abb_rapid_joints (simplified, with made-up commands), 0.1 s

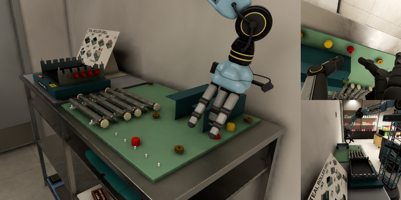R joints 53 94 -30 44 46 62 102, 428 -707 88, 3 23 -97, -100 9 0, 43, tips 0 -34 176, 30 125 157, 0 32 178, -30 124 157. Torso joints 972. Base. Camera -227 -853 384, 81 47 -36, 50 -86 0
MoveAbsJ [53.4,94.4,-30.3,44.4,45.8,61.7,101.7], v10, fine, tool0;
g_MoveTo 42.7;
Set_thumb [0.0,-33.8,176.1];
Set_index [30.3,124.7,156.8];
Set_middle [0.0,32.3,177.8];
Set_ring [-30.3,124.3,157.0];
Set_torso [972.4];
Set_base [0.0,0.0,0.0];

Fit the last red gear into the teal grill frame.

MoveAbsJ [53.4,94.5,-30.3,44.3,45.8,61.7,101.7], v10, fine, tool0;
g_MoveTo 42.1;
Set_thumb [0.0,-32.3,176.1];
Set_index [30.3,124.9,156.6];
Set_middle [0.0,31.3,177.8];
Set_ring [-30.3,123.7,157.3];
